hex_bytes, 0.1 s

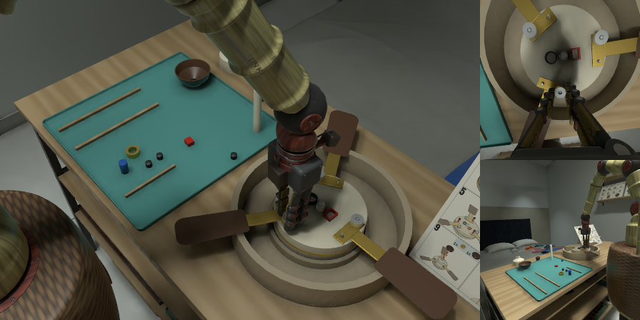R 88 769 553, 0 100 0, 58 0 -81, 23. Base. Camera 868, -1 74 67, 100 1 0

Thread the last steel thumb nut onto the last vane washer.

806800804800800800B55800800800
